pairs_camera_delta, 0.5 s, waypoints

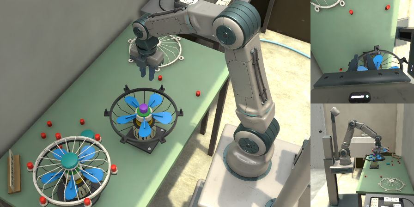R -29 -103 1384, 0 64 77, 86 39 -33, 24. Base. Camera 1199, 0 -64 -77

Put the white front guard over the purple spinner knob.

position x=+16 y=-113 z=+167 rotation rx=+0.1 ry=+1.8 rz=+2.2 | base forward=+0 left=+0 turn_left=+0.0
